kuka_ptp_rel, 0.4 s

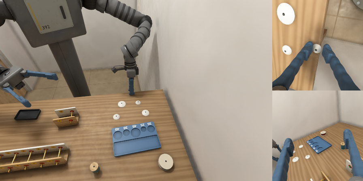R joints -3 64 -17 141 11 -25 -118, 489 -178 263, 82 58 -7, 57 -82 -4, 124. L joints 51 52 -68 113 -150 93 -89, 499 222 11, 22 -11 -97, -85 47 -24, 25. Camera 975 -108 644, -54 41 -74, 59 81 2

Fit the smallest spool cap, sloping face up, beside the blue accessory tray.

L: PTP_REL {A1 -9.26, A2 3.98, A3 4.36, A4 4.27, A5 -5.17, A6 -15.04, A7 8.83}
